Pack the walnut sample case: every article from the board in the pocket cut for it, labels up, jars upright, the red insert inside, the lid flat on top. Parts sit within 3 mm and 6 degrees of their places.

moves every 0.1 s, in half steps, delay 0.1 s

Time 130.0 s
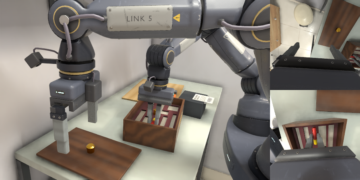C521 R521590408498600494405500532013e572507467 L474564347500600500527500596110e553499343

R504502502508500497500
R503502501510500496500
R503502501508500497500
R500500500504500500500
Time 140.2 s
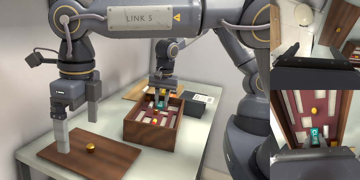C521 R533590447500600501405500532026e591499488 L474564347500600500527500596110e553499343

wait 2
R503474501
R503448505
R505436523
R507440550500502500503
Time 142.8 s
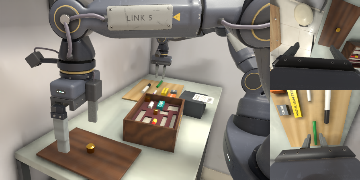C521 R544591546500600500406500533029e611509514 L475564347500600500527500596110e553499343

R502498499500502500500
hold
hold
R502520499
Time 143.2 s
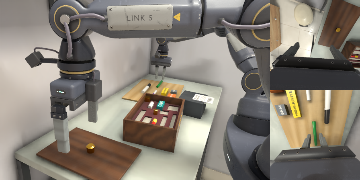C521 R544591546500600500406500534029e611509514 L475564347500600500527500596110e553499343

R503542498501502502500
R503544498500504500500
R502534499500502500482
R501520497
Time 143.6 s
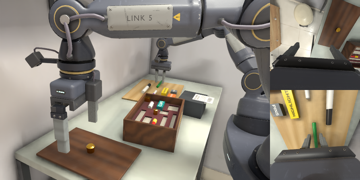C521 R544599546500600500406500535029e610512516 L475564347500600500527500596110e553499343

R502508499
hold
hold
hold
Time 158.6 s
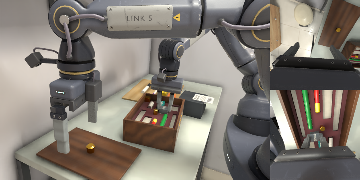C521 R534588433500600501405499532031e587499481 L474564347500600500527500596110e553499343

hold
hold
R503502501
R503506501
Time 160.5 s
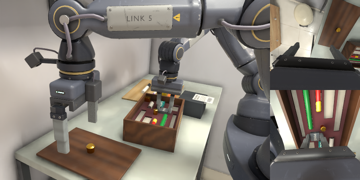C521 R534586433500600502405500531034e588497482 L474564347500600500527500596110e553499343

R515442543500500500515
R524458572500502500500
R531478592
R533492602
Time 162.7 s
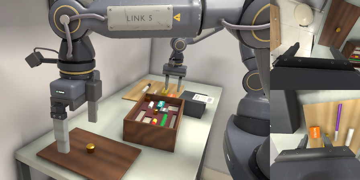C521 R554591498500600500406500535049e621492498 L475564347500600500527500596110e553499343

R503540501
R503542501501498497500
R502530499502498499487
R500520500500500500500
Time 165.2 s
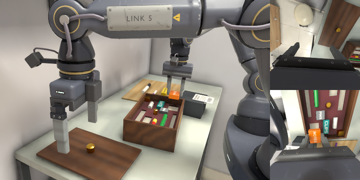C521 R546581445501600500405501531039e602493488 L474564347500600500527500596110e553499343

R502536499
R503518501
hold
hold
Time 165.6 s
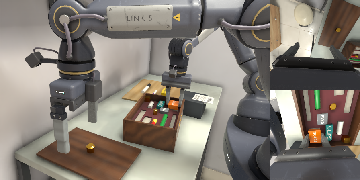C521 R545588444501600500405501531039e599494489 L474564347500600500527500596110e553499343

hold
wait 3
R501500502502500499500
R501502502
R503504501
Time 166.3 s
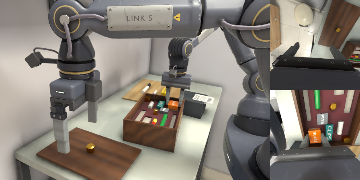C521 R545588444501600501405501531039e599494488 L474564347500600500527500596110e553499343

R503506501
R503508501
R501508502
hold
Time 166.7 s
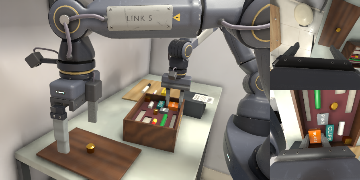C521 R545590444501600501405501531039e598495488 L474564347500600500527500596110e553499343

hold
hold
R502498499500500500503
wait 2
R503500501
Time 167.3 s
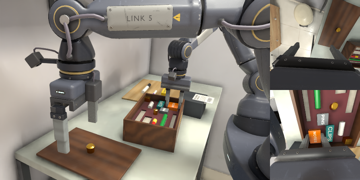C521 R545590444501600501405501531042e598495488 L474564347500600500527500596110e553499343

hold
hold
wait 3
R502476499
R502452503
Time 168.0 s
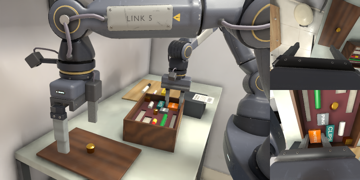C521 R545589444501600501405501531042e599494488 L474564347500600500527500596110e553499343

R501440521
R500440542501500502497
R504458571
R504478594
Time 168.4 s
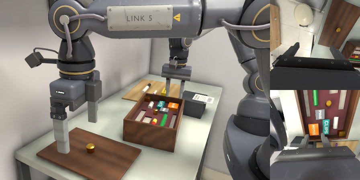C521 R545577451500600501405500531042e609491490 L475564347500600500527500596110e553499343

R504492606
R505498607500500500500
R504502606
R504504606
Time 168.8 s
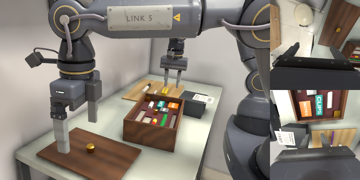C521 R546576473501600500405500531039e617490494 L474564347500600500527500596110e553499343

R504508606
R504512606e510514524
R505522603e502518529
R504532594
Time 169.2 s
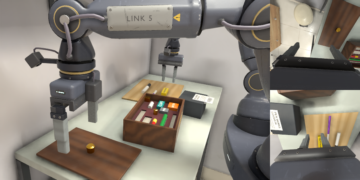C521 R547578496501600500405501531039e620493498 L475564347500600500527500596110e553499343

R503544578
R501550556
R503544531
R501532513501500502500
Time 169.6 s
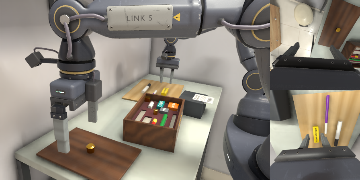C521 R547588512501600500405501531039e617497504 L474564347500600500527500596110e553499343

R501516502
hold
hold
hold
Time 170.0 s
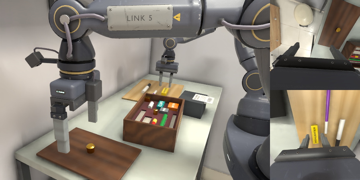C521 R547591512500600501405500531039e617498504 L475564347500600500527500596110e553499343

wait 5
R501518497498500501500
R501536497
R503538498
R503528501500500500483
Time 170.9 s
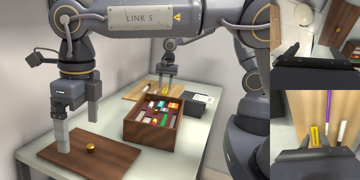C521 R547596512500600500405500531039e615499506 L474564347500600500527500596110e553499343

R502518499
R502508499
hold
hold
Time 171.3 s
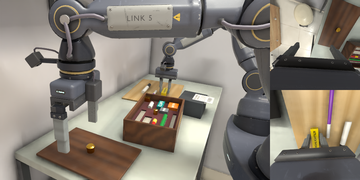C521 R547600512500600500405500531025e614500507 L475564347500600500527500596110e553499343

hold
R503476501
R502448499
R499422491
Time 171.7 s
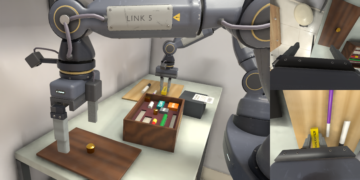C521 R547595512500600500405500531025e616498505 L475564347500600500527500596110e553499343

R495412480
R485416453
R477432425
R474454408
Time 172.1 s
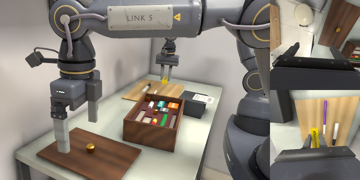C521 R544578502500600500405500531025e618493499 L475564347500600500527500596110e553499343

R471468400
R469480397
R467488398e455510492
R467494398
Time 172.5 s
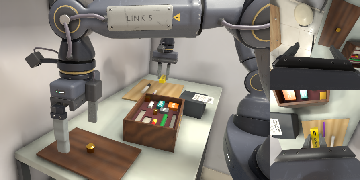C521 R537573480500600500405500531025e611493496 L474564347500600500527500596110e553499343

R469498397
R471498396
R469498397
R467500398498500501500
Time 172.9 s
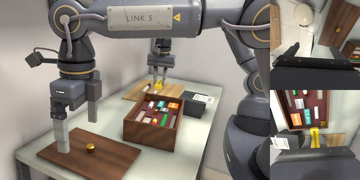C521 R529572457500600500405500531025e598496490 L474564347500600500527500596110e553499343

R470500399
R469498397
R470498399
R468500395
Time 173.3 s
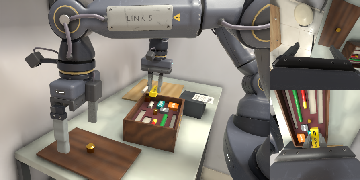C521 R522572434500600500405500531025e585499480 L474564347500600500527500596110e553499343

R468502400
R470512399e441534435
R473524406
R482544441
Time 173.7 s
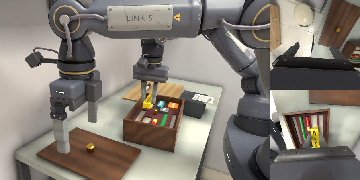C521 R515575413500600500405500531025e572506465 L474564347500600500527500596110e553499343

R494558471
R500550493
R500536500
R501518502
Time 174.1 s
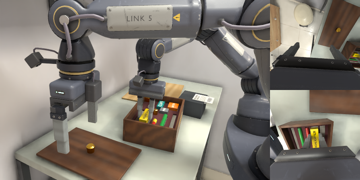C521 R514586409500600500405500531025e569510462 L474564347500600500527500596110e553499343

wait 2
R503498501
hold
R504498502
hold
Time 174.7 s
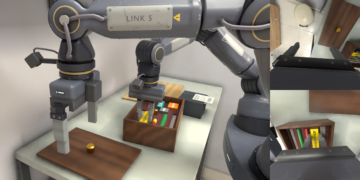C521 R514587409500600500405500531025e569510462 L474564347500600500527500596110e553499343

hold
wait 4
R502502503
hold
R501504502
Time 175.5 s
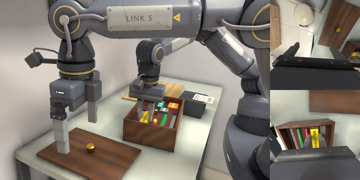C521 R514587409500600500405500531025e569510463 L474564347500600500527500596110e553499343

R503508501
R503508501
R503506501
hold
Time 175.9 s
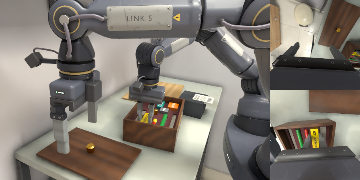C521 R514589409500600500405500531025e568511463 L474564347500600500527500596110e553499343

R501500502
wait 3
R503498501500500500503
hold
R501498502
hold
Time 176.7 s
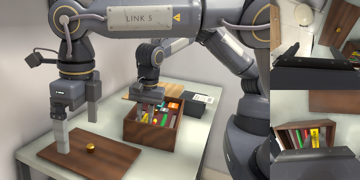C521 R514589409500600500405500531028e568511462 L474564347500600500527500596110e553499343

hold
hold
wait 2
R503474501
R503450505
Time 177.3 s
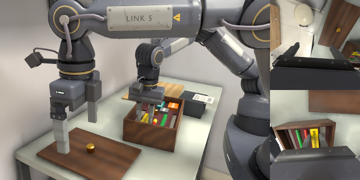C521 R514587409500600500405500531028e568510462 L474564347500600500527500596110e553499343

R507438526500502500500
R511446556500502500497
R515464585
R518482602
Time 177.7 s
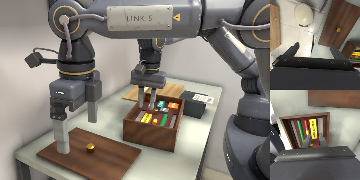C521 R516576420500600500405500532025e575504470 L474564347500600500527500596110e553499343

R518492609e539488567
R518498609502502499500e540492565
R519500611
R520498612
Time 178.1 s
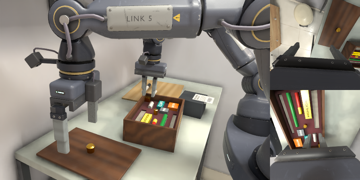C521 R519576444500600500405500533025e585501484 L474564347500600500527500596110e553499343

R520498608
R520500608500502500500
R519504611
R519508611
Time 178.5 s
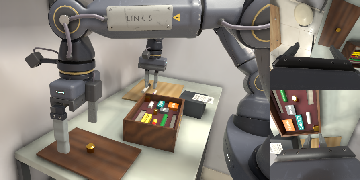C521 R523576468500600500406500533025e595499493 L475564347500600500527500596110e553499343

R519518606
R516530598500502500500
R514546580
R511556556e502522529
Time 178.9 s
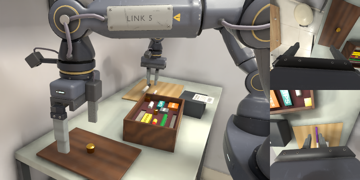C521 R526583489500600499406500534025e600501500 L475564347500600500527500596110e553499343

R508550532
R503534512
R501516502
hold
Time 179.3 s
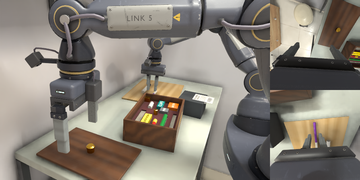C521 R527591493500600499406501534025e600504503 L474564347500600500527500596110e553499343

hold
hold
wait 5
R502522499
R500544500501502502500
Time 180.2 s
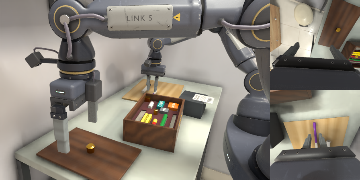C521 R527593493500600500406500534025e599504503 L475564347500600500527500596110e553499343

R500548500
R502536499500500500484
R503522501
R503508501
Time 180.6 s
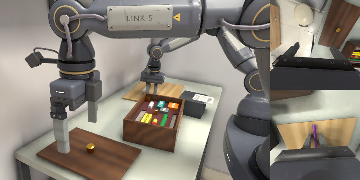C521 R527601493500600500406500535020e596507505 L474564347500600500527500596110e553499343

R502500499
hold
hold
R500476500500500500497
R500448500
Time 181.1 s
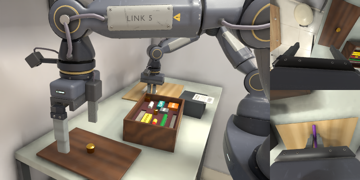C521 R527601493500600500406500535011e597507504 L474564347500600500527500596110e553499343

R502422499
R502408496
R505410481
R505422459
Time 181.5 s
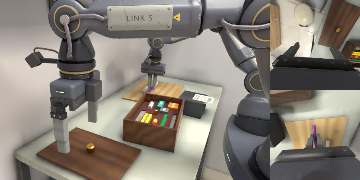C521 R527584493500600500406500535011e602500501 L475564347500600500527500596110e553499343

R508448429499498498500
R509472405
R511490392496498498500e483496480
R512498394e477500481
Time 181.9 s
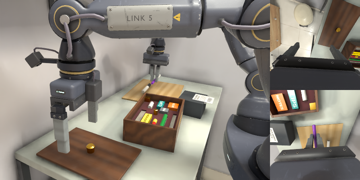C521 R528574476501600500406501534011e601497495 L475564347500600500527500596110e553499343

R514500393
R513498391499500498500
R511498392498500497500
R511500392496498498500
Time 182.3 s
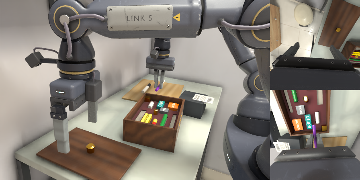C521 R531574452502600498406503534011e595496489 L475564347500600500527500596110e553499343

R511500397
R512498394497498499500
R512498394
R512502394498500497500
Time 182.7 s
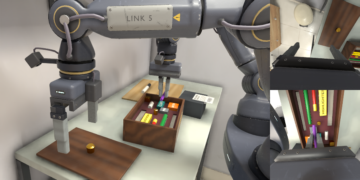C521 R533574429503600497405504532011e587497479 L474564347500600500527500596110e553499343

R513510396
R512522406497498499500
R510540433497498499500e463524467
R508554464
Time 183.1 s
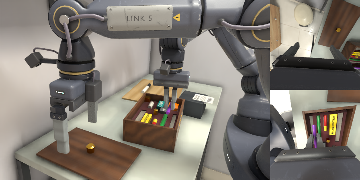C521 R535578407505600496405506531011e579500468 L474564347500600500527500596110e553499343

R506550487
R505536497
R504518502
hold
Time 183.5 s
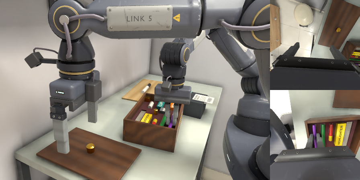C521 R536588404505600495405507531011e576503467 L474564347500600500527500596110e553499343

hold
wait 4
R502498503
hold
hold
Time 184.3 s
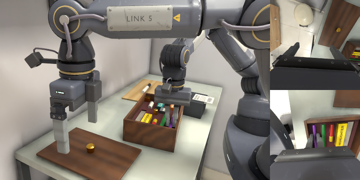C521 R536588404505600495405507531011e576503467 L474564347500600500527500596110e553499343

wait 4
R503504501
R503508501498498501500
R504506502
R503502505
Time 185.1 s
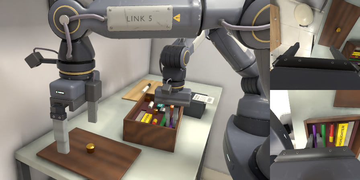C521 R536589404505600495405507531011e576503467 L474564347500600500527500596110e553499343

R502500503502500499500
R503502501503500498500
R503502501503500498500
R501500502504500500500
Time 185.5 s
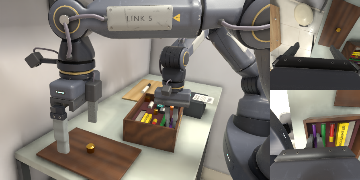C521 R536590405506600496405507531011e575504466 L474564347500600500527500596110e553499343

hold
hold
hold
R503498501500500500503
R501498502
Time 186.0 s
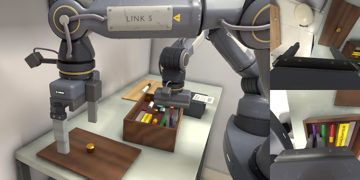C521 R536590405506600498405507531011e575504466 L474564347500600500527500596110e553499343

hold
hold
hold
hold
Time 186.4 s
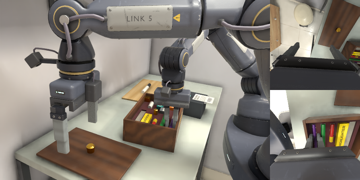C521 R536590405507600498405507531014e575504466 L474564347500600500527500596110e553499343

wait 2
R501476502
R498452504
R495440519
R492440540500500500519
